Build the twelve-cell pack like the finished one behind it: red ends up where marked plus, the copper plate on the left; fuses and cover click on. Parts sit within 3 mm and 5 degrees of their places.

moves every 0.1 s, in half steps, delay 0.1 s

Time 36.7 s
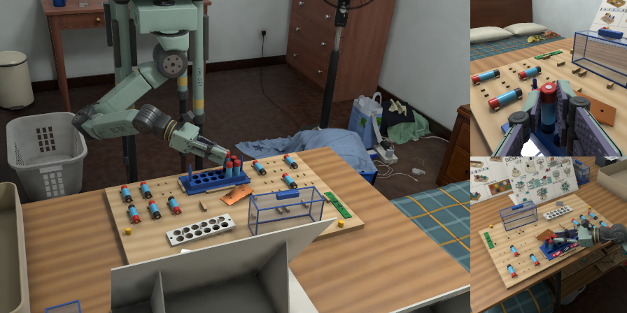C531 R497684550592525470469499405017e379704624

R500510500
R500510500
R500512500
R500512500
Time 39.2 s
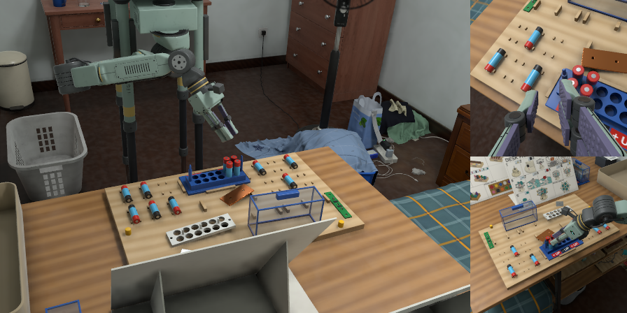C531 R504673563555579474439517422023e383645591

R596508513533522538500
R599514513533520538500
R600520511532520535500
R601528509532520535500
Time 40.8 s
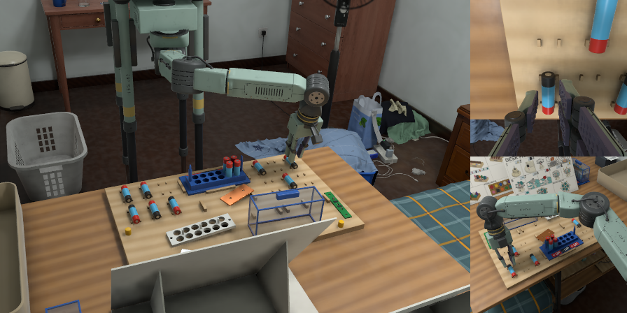C531 R554691568489597523409500460023e471633570

R500534500
R500524500
R500512500
R500504500501500498489
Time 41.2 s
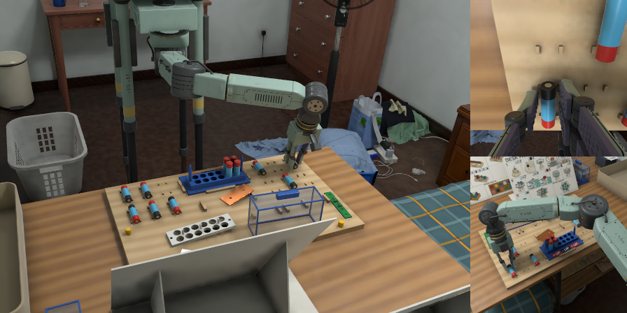C531 R554698568490597523409500460023e471636570

hold
hold
R503500502500498500500
hold
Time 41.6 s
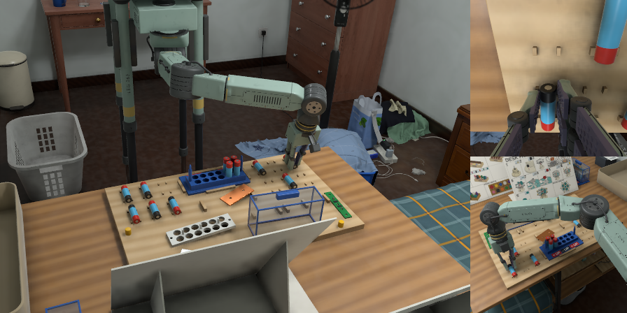C531 R553698568490597524408500460019e470636570

hold
hold
hold
hold
R500490500
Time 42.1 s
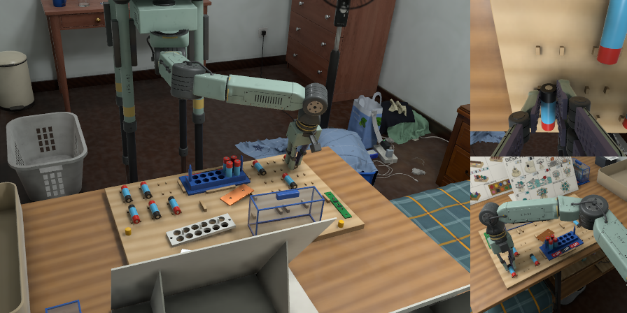C531 R554698568490597523409500459017e471636570

R498476499498500499500
R486450496492496490500
R469428492484490480500
R448420488475486472500e390452494
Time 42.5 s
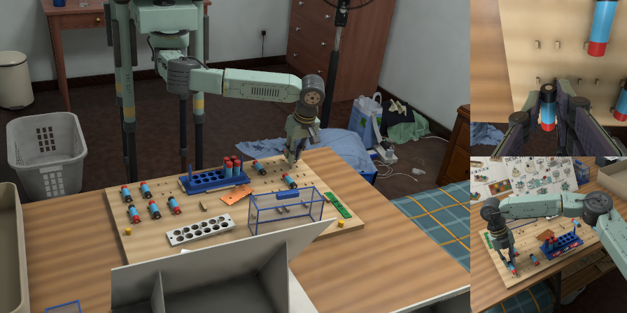C531 R552691568494598519410503457017e468633570

R431424485469482466500
R419434482469480464500
R414444479470480465500
R412452478470480465500
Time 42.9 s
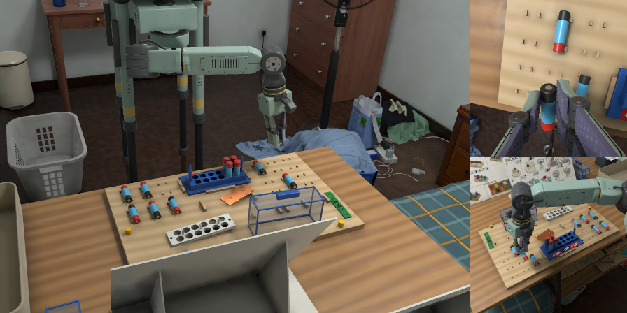C531 R536675564519598497419514443017e439623570

R411458477470480465500
R406466476469480464500
R407474474469480464500e348582565
R407480472467480462500e356612577
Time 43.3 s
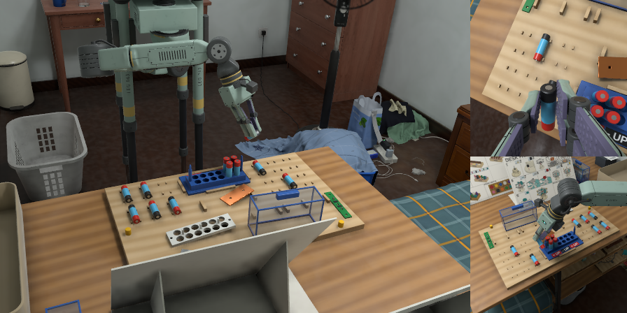C531 R517666559546586479433518428017e404629579

R408488470466480460500e373636592
R414498471466480460500
R420508469465478461500
R431526463464478460500
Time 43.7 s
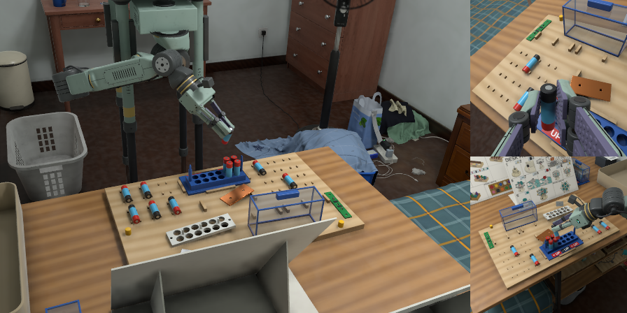C531 R499664554570565470449517416017e376657598

R451544462465480461500
R481562462469482466500
R510572466476486475500
R526564474485492486500
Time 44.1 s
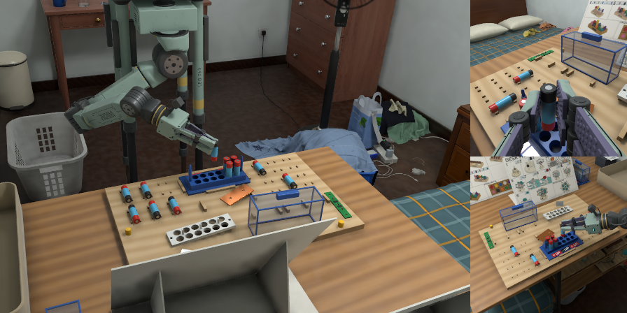C531 R489675545590530470467505406017e375695619

R530546483
R520524494
hold
hold
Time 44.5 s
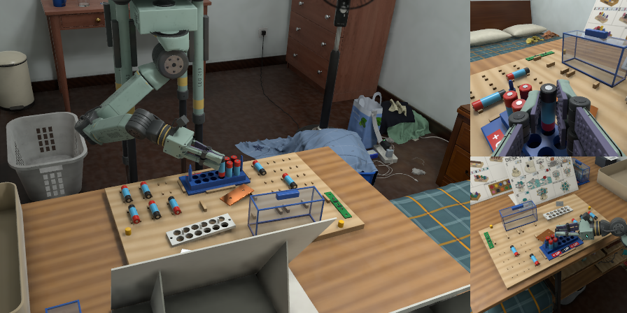C531 R494683542592525471469502405017e382706620

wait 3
R500500500
R500504500499500502500
R501506498
R501508498501500503500
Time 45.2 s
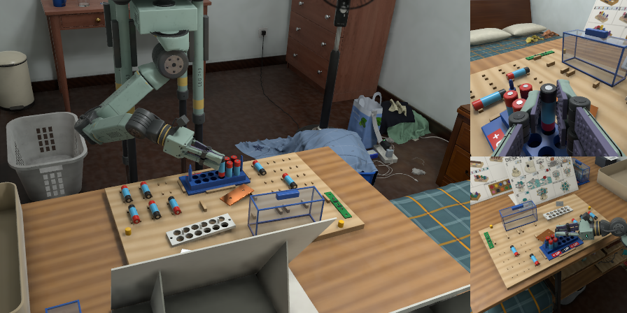C531 R494683542592526471469502405017e382706620

R500510500
R499512502500500500500
R500512500
R500512500
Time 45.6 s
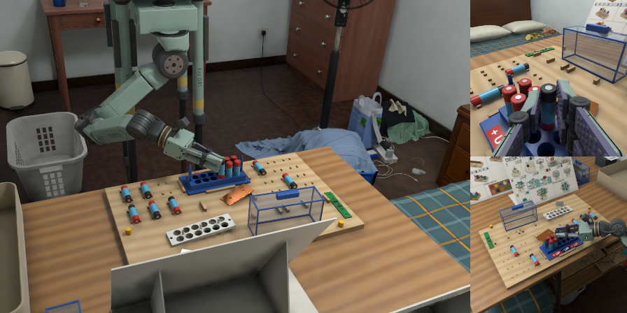C531 R494685542592527471469501405017e382706621

R500512500
R500512500
R500508500
R500504500
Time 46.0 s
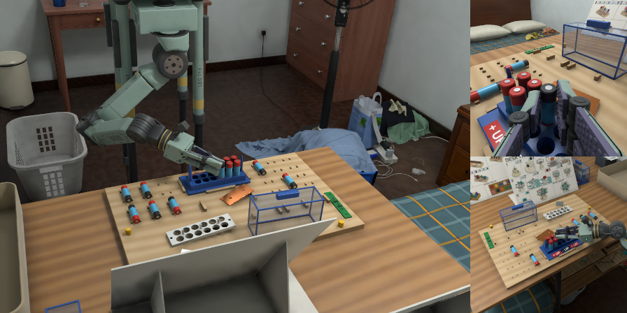C531 R494688542592527471469501405017e383708622

hold
hold
R500500500500500500510
R500500500500500500505
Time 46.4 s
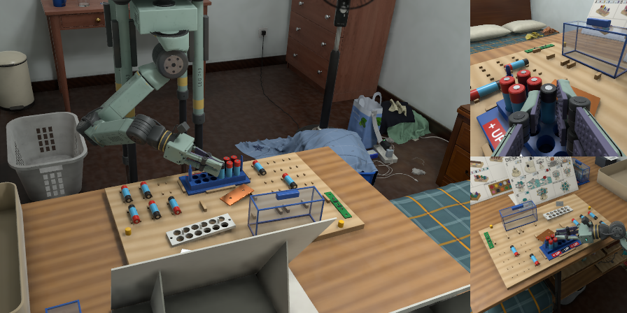C531 R494689542592527471469501405017e383708622

hold
hold
hold
R486484508506504506500
R469464516514508516500
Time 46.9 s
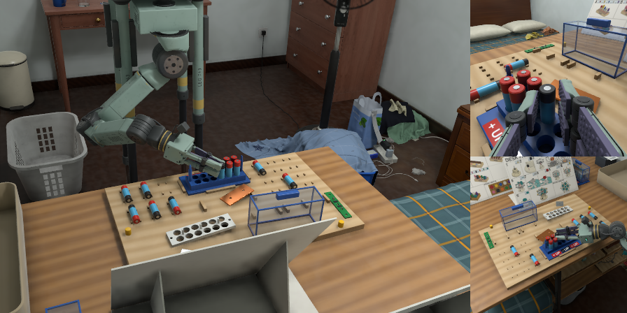C531 R494689542592527471469501405022e383708622

R480452520525514528500
R511456516535520539500
R543464511539522543500
R562472504539524543500
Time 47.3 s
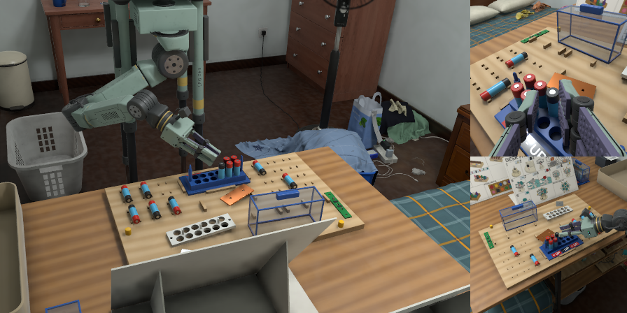C531 R490681545584544469461509408022e374687613

R574482499537524542500
R582488498537524542500
R589494495538524541500
R591500494536524540500
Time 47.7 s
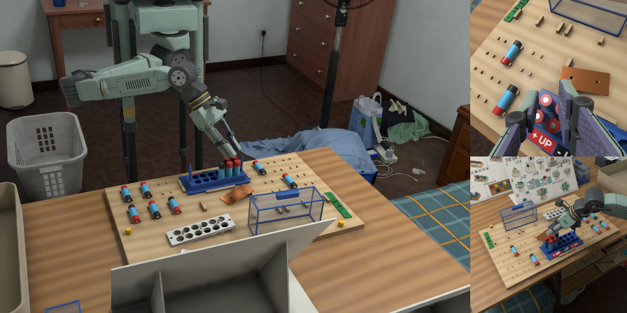C531 R507676545555580475439518423022e390651585

R594506493535524541500
R595512492534522540500e678450447
R596518490535522539500
R595526489535522539500
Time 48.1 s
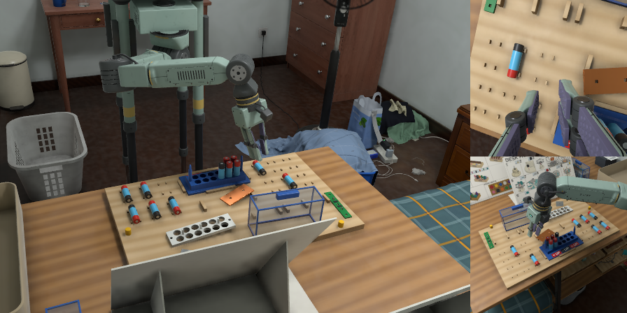C531 R527677544524597493421515440022e426634569

R586534491531520536500
R574540492527516532500
R555546492520514525500
R536550495514510516500
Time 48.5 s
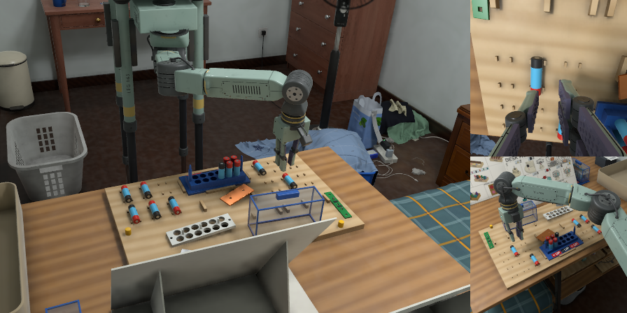C531 R545683542497599517411505455022e466635569

R519542496506504509500
R507522497
hold
R498502499
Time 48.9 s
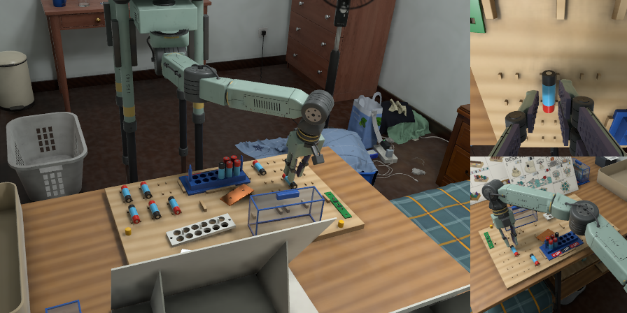C531 R551691541489596524409500459022e479639572

hold
hold
R501518498
R501534498
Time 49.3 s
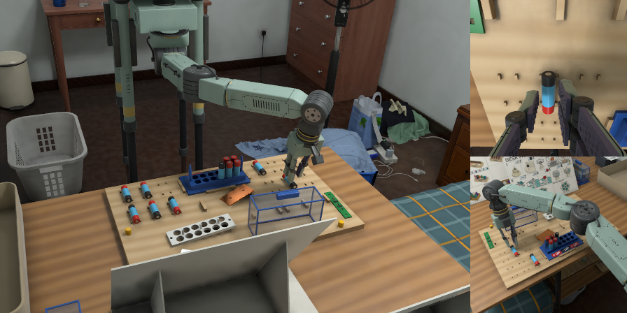C531 R551691541490597523409500459022e479639572

R501536498
R500524500
R500512500
R500504500500500500490
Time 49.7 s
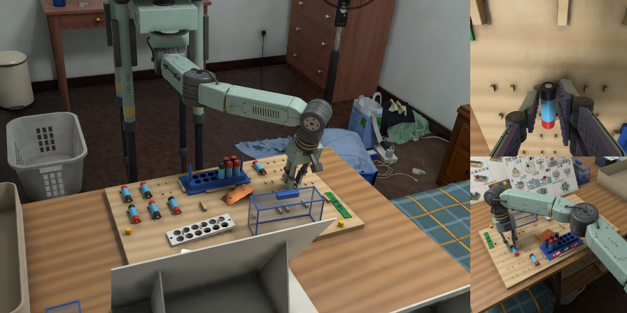C531 R551698541490597524409500459022e479643571

hold
hold
hold
hold
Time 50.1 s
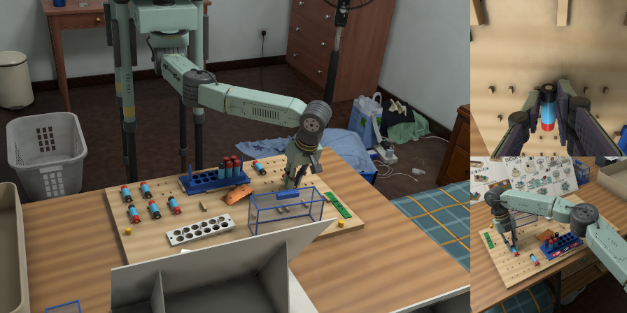C531 R551698541490597523409500459018e479643571

hold
R500498500
R500490500
R500476500
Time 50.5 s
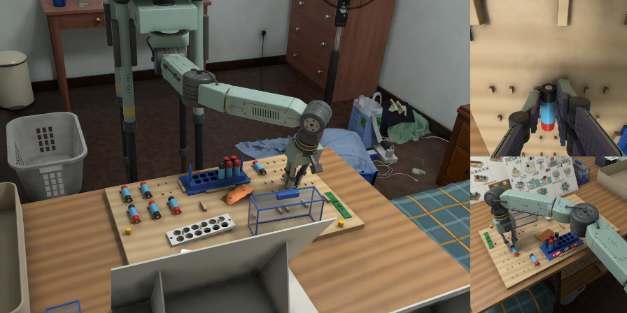C531 R551698541490597524409500459017e479643571

R493448500494498494500
R482424503488492485500
R462414504478488474500
R447418509473484468500
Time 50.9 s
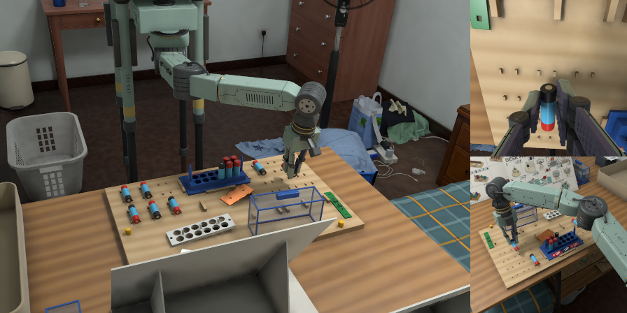C531 R548685541496599516411504455017e472637570

R433428509470480465500
R424442511469480464500e334488504
R420456514469480464500
R419464512469478464500
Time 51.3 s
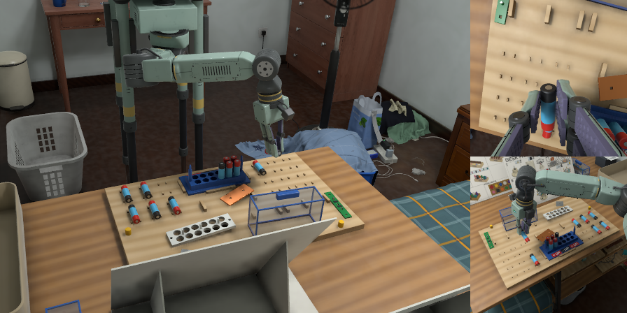C531 R533671544522597493420514441017e438629568

R417474511469478464500
R414482512469480464500
R414490512467478462500
R416498513467478462500
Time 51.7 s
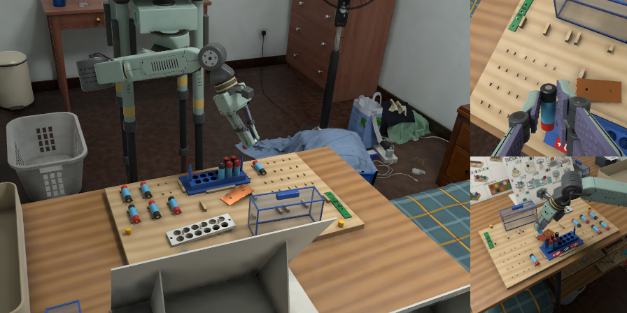C531 R515666547550583476435517426017e403637577

R417506511468478461500
R418514510468478461500
R427526506467478462500
R436538504465478461500
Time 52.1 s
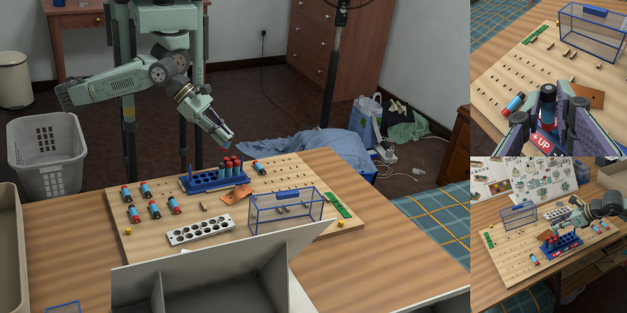C531 R497667549576557468453513412017e377666598

R455552500467480462500
R477560495470482469500
R503556492481488481500
R517544492491494492500
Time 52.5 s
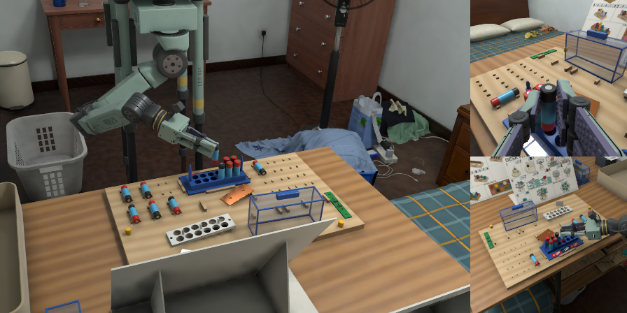C531 R489677549590530469467503406017e377702624

R518524495
R507508497
hold
hold
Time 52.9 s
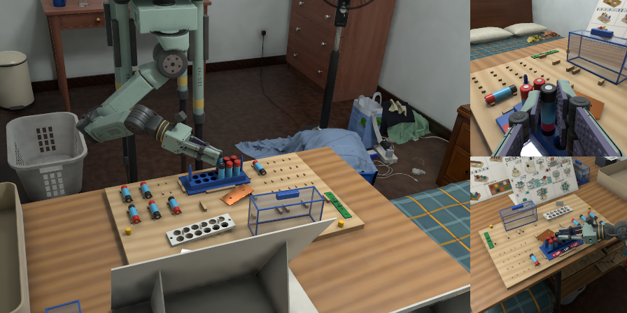C531 R492683547592526470469500405017e381708626

hold
R500502500
R500506500497500501500
R498508499
R499510502
R499512502
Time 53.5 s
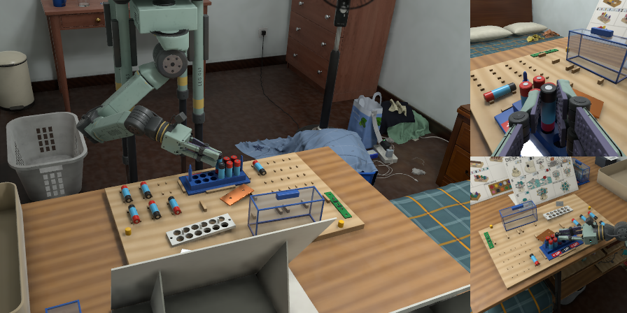C531 R491684547592526470469499405017e381709627

R500512500
R500510500
R500510500
R500512500e507510504
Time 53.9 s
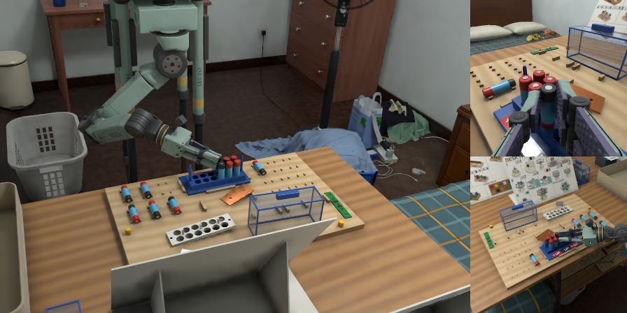C531 R491687548592526470469499405017e382710628

R500512500e508512505
R500508500
hold
hold
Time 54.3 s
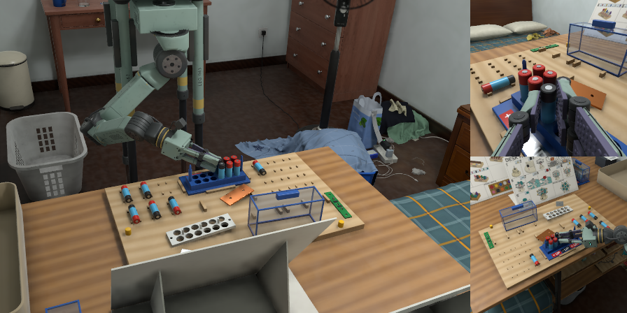C531 R491689548592525470469499405017e383712629

R500500500500500500510
R500500500500500500506
hold
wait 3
R493494503502502504500
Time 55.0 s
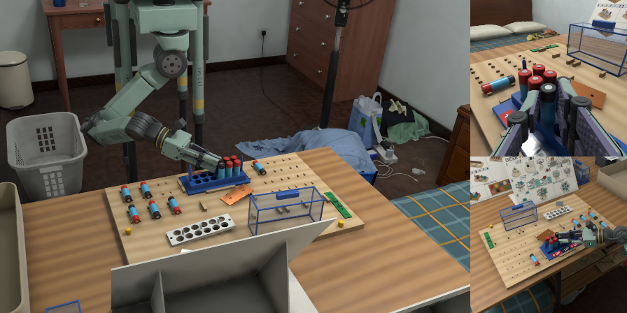C531 R491689548592525470469499405023e383712629

R475476513508504510500
R466458521517510518500
R478448524528518530500
R500448526536522540500
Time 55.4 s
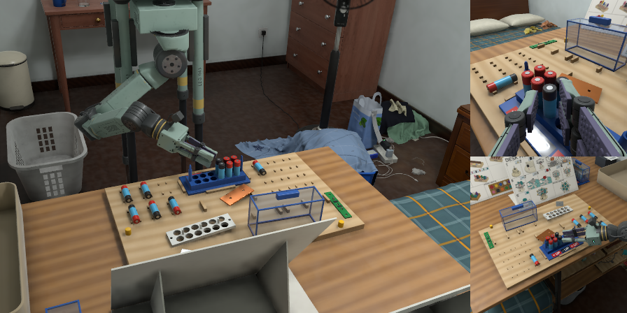C531 R487684550589534468466503406023e377704628

R524454522539524543500
R540464516542524543500
R555472511542526543500
R562482511540526542500
